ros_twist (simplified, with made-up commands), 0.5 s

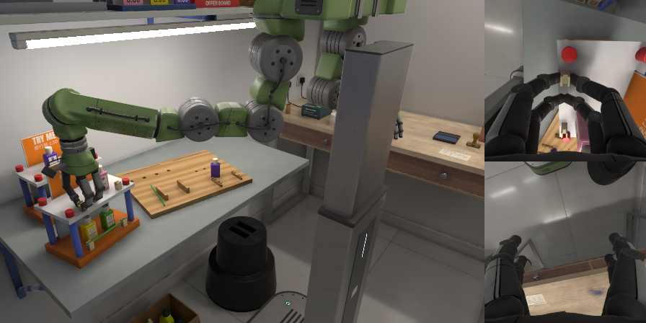R 10 -591 127, 0 0 -100, 97 -24 0, 126, tips 18 -74 147, 18 74 147, -18 74 147, -18 -74 147. L 368 604 174, 0 -2 -100, 98 18 -1, 6, tips 18 11 145, 18 -12 145, -18 -6 145, -18 4 145. Base. Camera -438 958 677, 57 -70 -44, -77 -64 2

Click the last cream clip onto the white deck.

right_twist: {linear: {x: 0.000, y: 0.000, z: 0.000}, angular: {x: 0.00, y: 0.00, z: 0.00}}
right_gripper: {position: 0.126}
right_thumb: {thumb_x: 0.000, thumb_y: 0.000, thumb_z: 0.000}
right_index: {index_x: 0.000, index_y: 0.000, index_z: 0.000}
right_middle: {middle_x: 0.000, middle_y: 0.000, middle_z: 0.000}
right_ring: {ring_x: 0.000, ring_y: 0.000, ring_z: 0.000}
left_twist: {linear: {x: 0.000, y: 0.001, z: 0.001}, angular: {x: 0.00, y: 0.00, z: 0.00}}
left_gripper: {position: 0.013}
left_thumb: {thumb_x: 0.000, thumb_y: 0.042, thumb_z: 0.019}
left_index: {index_x: 0.000, index_y: -0.059, index_z: 0.029}
left_middle: {middle_x: 0.000, middle_y: -0.058, middle_z: 0.030}
left_ring: {ring_x: 0.000, ring_y: 0.060, ring_z: 0.032}
cmd_vel: {linear: {x: 0.000, y: 0.000}, angular: {z: 0.000}}
